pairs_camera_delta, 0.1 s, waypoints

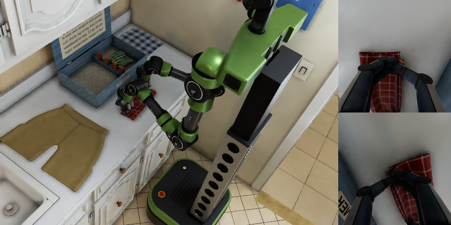R -157 -144 2068, -13 64 75, 78 54 -33, 0, tips 0 -6 142, 12 6 144, -12 6 144. L -244 -19 1949, -13 64 76, -84 -48 26, 0, tips 0 4 141, 12 -5 144, -12 -7 144. Base. Camera 1539, 15 -62 -77

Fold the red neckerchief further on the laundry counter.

R: position x=+7 y=-7 z=-15 rotation rx=-0.4 ry=+0.2 rz=+0.4 grip=+1 thumb thumb_x=+0 thumb_y=+15 thumb_z=-8 index index_x=+0 index_y=-11 index_z=-5 middle middle_x=+0 middle_y=-12 middle_z=-6 | L: position x=+6 y=-4 z=-12 rotation rx=-0.1 ry=-0.3 rz=-0.1 thumb thumb_x=+0 thumb_y=-12 thumb_z=-7 index index_x=+0 index_y=+11 index_z=-5 middle middle_x=+0 middle_y=+11 middle_z=-5
